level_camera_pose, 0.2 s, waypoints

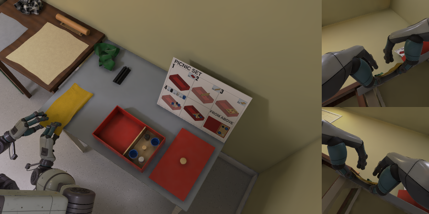R -528 1267 501, 21 37 90, 9 -93 36, 37, tips 22 25 154, 30 83 155, 6 83 155. L -601 1265 545, 75 38 54, -31 92 -23, 32, tips 21 -29 154, 30 -81 155, 6 -82 155. Base. Camera 1287, 1 90 45, 100 -1 0
R368817375521537590509407536037t500500500i500500500m500500500 L350816386575538554469592477032t500500500i500500500m500500500 B500500500

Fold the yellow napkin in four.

R368815375521537591509407536027t500506500i500494500m500495500 L350815386575538554470592477023t500494500i500505500m500505500
